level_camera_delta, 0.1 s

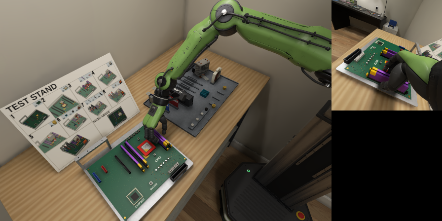R -29 669 408, 18 96 -19, -71 0 -71, 36, tips 14 21 124, 24 72 125, 7 72 125, -10 40 66. Base. Camera 730, 0 78 63, 100 0 0

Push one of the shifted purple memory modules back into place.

R497490499497499497499t500500500i500500500m500500500r500500500 B500500500
